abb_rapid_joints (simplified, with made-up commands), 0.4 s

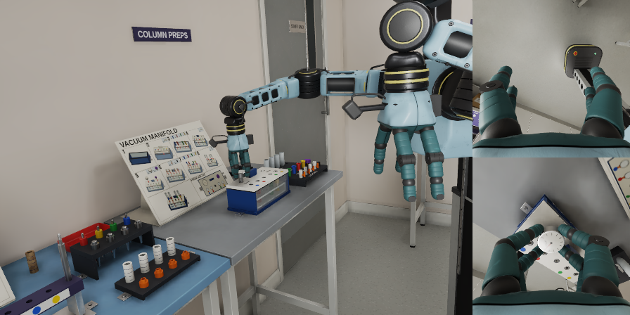R joints 97 27 -105 66 -81 83 -65, 582 -184 120, -1 -4 -100, 22 -97 4, 20, tips 19 -18 129, 19 18 129, -19 18 129, -19 -18 130. L joints 111 104 -82 127 -76 116 -64, 291 419 265, 0 0 -100, 0 -100 0, 112, tips 19 66 131, 19 -66 131, -19 -66 131, -19 66 131. Torso joints 731. Base. Camera 510 972 451, 7 -97 -23, -99 -5 -9
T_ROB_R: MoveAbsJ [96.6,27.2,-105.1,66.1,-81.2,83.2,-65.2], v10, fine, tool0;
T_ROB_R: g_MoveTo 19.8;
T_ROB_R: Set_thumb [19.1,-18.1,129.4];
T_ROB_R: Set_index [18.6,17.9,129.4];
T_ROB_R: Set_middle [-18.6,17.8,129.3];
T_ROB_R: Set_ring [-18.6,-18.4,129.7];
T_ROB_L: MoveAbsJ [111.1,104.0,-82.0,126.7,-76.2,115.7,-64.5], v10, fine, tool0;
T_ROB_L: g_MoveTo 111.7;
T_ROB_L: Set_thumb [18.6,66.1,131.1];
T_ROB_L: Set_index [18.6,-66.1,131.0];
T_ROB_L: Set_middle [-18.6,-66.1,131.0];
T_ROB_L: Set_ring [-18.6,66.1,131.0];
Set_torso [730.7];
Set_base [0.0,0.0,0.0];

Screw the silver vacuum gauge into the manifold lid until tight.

T_ROB_R: MoveAbsJ [97.2,26.3,-107.3,63.2,-77.0,82.7,-9.2], v30, fine, tool0;
T_ROB_R: g_MoveTo 5.0;
T_ROB_R: Set_thumb [18.1,-8.3,125.8];
T_ROB_R: Set_index [18.6,2.2,123.0];
T_ROB_R: Set_middle [-18.6,0.3,121.6];
T_ROB_R: Set_ring [-18.6,-0.6,123.1];
T_ROB_L: MoveAbsJ [111.1,103.8,-82.0,126.6,-76.2,115.7,-64.4], v10, fine, tool0;
Set_base [0.2,-0.2,0.0];
